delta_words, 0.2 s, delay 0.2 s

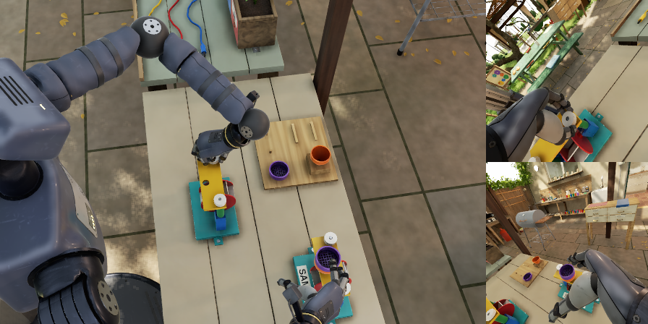R 164 1101 393, -25 64 72, 94 0 33, 96, tips 15 -12 123, 21 106 124, 4 106 125, -13 107 122, -28 104 102. L -50 1227 755, 1 100 -2, 98 -1 -18, 23, tips 15 -27 124, 24 -65 125, 6 -65 125, -10 -43 56, -22 -42 50. Base. Camera 1403, 2 86 52, 100 -2 0

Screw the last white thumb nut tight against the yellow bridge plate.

R up 1 L left 1 tipaway 1 ccw 10 open 9t500505500i500495500m500495500r500501500l500500500 B500500500
